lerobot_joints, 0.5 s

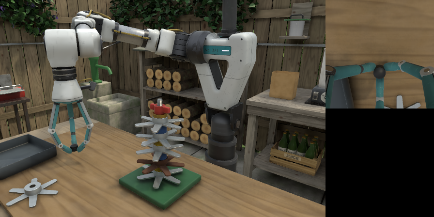R joints 112 36 -108 104 102 -80 0, 602 -130 58, -1 0 -100, 43 90 0, 16, tips 0 -15 198, 12 8 199, -12 7 199. Torso joints 291. Base. Camera 873 512 376, -67 -68 -29, -71 70 -1
{"j1.pos": 112.2, "j2.pos": 36.0, "j3.pos": -107.6, "j4.pos": 104.2, "j5.pos": 102.0, "j6.pos": -80.0, "j7.pos": 0.4, "grip.pos": 9, "thumb_x.pos": 0.0, "thumb_y.pos": -14.8, "thumb_z.pos": 198.4, "index_x.pos": 12.0, "index_y.pos": 7.6, "index_z.pos": 198.7, "middle_x.pos": -12.3, "middle_y.pos": 7.4, "middle_z.pos": 198.5, "t1.pos": 291.2, "forward.pos": 0.0, "left.pos": 0.0, "turn_left.pos": 0.0}

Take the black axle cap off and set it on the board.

{"j1.pos": 109.3, "j2.pos": 36.0, "j3.pos": -109.4, "j4.pos": 104.6, "j5.pos": 98.5, "j6.pos": -77.1, "j7.pos": 1.5, "grip.pos": 1, "thumb_x.pos": 0.0, "thumb_y.pos": -5.8, "thumb_z.pos": 195.4, "index_x.pos": -0.4, "index_y.pos": 1.5, "index_z.pos": 194.4, "middle_x.pos": 1.3, "middle_y.pos": -1.0, "middle_z.pos": 192.7, "t1.pos": 291.2, "forward.pos": 0.0, "left.pos": 0.0, "turn_left.pos": 0.0}
